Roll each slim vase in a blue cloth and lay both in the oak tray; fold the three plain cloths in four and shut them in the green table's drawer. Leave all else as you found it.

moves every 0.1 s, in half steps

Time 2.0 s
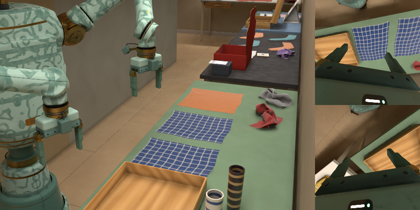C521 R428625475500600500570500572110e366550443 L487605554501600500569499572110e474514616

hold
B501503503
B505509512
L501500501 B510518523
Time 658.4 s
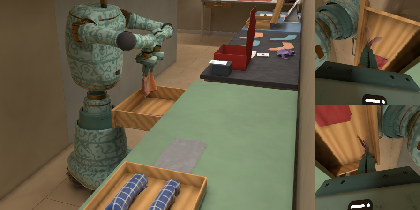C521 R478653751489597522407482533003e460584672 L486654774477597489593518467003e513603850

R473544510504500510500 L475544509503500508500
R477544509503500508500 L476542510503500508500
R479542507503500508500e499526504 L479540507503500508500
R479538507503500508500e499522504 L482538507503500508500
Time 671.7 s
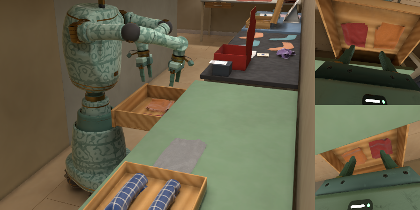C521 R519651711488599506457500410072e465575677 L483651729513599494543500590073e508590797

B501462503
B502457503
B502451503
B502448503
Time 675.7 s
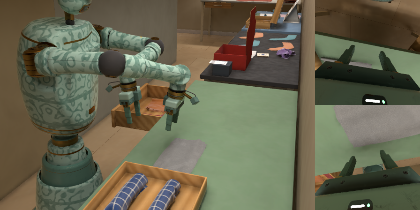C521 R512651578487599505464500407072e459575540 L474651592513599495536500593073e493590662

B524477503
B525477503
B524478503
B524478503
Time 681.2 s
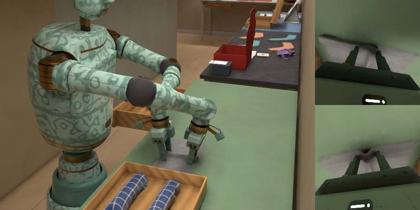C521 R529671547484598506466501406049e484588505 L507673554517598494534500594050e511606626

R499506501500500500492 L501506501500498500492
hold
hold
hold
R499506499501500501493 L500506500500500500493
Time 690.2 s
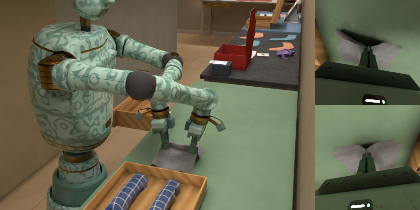C521 R529662546483598506467500406003e484582503 L507663554516599494532500595003e513599626

R500498500
hold
hold
R500490500 L497490500
R500478500 L497478500
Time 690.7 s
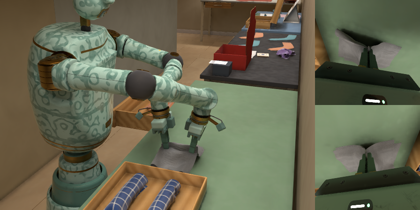C521 R529661546483598506467500406003e484581503 L507662554516599494532500595003e513598626

R500468500499500499500 L497468500
R500462500 L499464501500500500500e504482501
R501458499 L499460501e504480501
R503458500 L499460501
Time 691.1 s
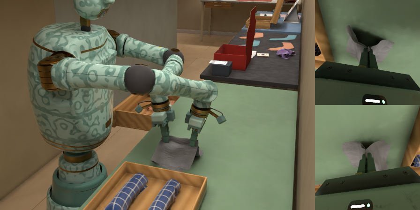C521 R529654546484598505467500405003e483576502 L507655554517598494532500595003e514594627

R500458500 L496460501
R500458500 L496460501
R500458500 L494460503500502500500
R501458501500502500500 L496458504
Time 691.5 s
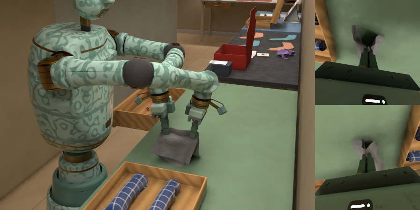C521 R529645546483598506467500405003e482571502 L507646554517598494533500594003e515588627

R501456501500504500500 L496458507501504501500
R501456501500506497500 L494458509501506501500
R500460503500508497500 L496462510501506501500
R500464503499508499500 L497468511501508501500
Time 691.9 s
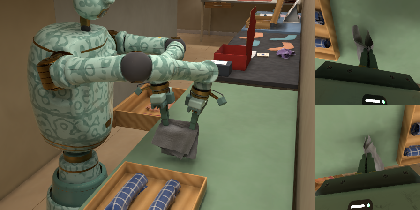C521 R528637547484598506464500407003e481567501 L507638556517598493536500593003e516582628

R500472503500508500500 L497476511501510501500
R500482503500510500500 L500482511500510500500
R499488501499514499500 L501488513500512500500
R497490503499516499500 L501490516501516501500e506510520
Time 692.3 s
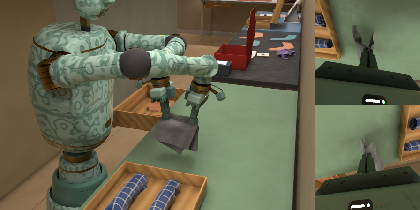C521 R528633548484598507457500410003e480564501 L507634558517598492543500590003e517580631

R496490504501520499500 L503492520501520501500
R496490504501524499500 L506492520500524500500
R493492504500526500500 L507494521500526500500
R492492506500528500500 L507492524500528500500
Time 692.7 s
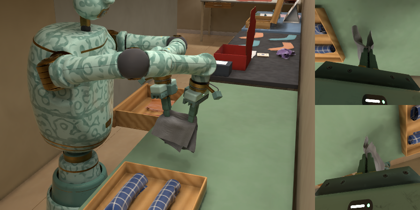C521 R527631549486599510443500418003e479564498 L508632562515598490558500582003e518582637

R490494507500530500500 L507494524500530500500
R490494507500532500500 L507494524500530500500
R490496504500532500500 L507496524501530501500
R490496504500530500500 L507496524503530500500
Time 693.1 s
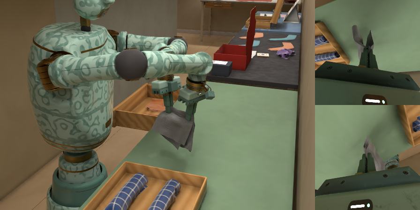C521 R525630550489599513425500434003e478564496 L510631567512598487575500567003e519585644

R490496507500530500500 L509496523501530499500
R490498507500530500500 L507498521500530500500
R489498506501528501500 L506498520500528500500e500524525
R490498507501528501500 L506498520500528500500
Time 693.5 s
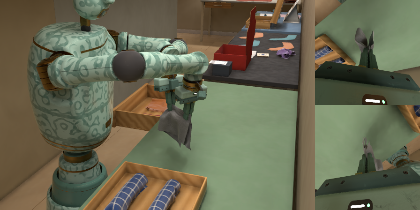C521 R523630551492599515413500451003e476564493 L512631572509598485587500549003e519588650

R489498509500528500500 L507500518500528500500
R487498510500528500500 L509500517500528500500
R486500511501530499500 L510498518500530500500
R487500513500532500500 L511498517500532500500
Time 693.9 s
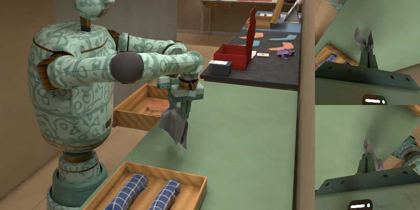C521 R521630553495598517404500471003e475565491 L514631576505598483596500529003e519592654

R486498514500532500500 L511500517500532500500
R486498517500530500500e496496496 L513500516501530499500
R484498516500530500500e496496496 L511498514501530499500
R486498514500528500500e497498497 L511498514500528500500
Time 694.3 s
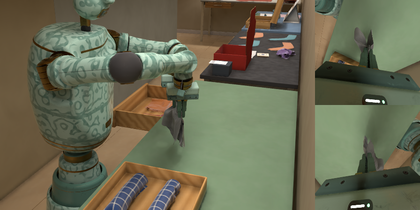C521 R519630556499599517400500491003e474564490 L516631579502599483600499508003e518595658

R487500513500528500500e499498499 L513500513500528500500
R487500513501526501500e499498499 L511500511500526500500
R489500511501522501500 L509498511500522500500
R490498510500520500500 L509498511500520500500
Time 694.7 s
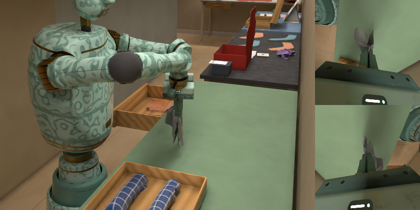C521 R516630559502598517401500513003e474564490 L519631582498598483599500486003e518597660

R492498509500518500500 L507500510500518500500
R493498507500514500500 L506500506500514500500
R496500504500508500500 L503500503
hold
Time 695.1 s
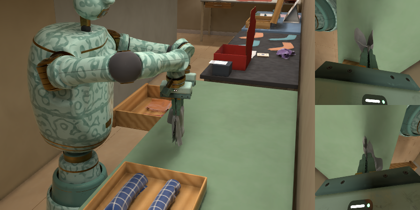C521 R515630560504599517403500524003e474564490 L520631583496598483597500477003e517598661

hold
hold
hold
hold
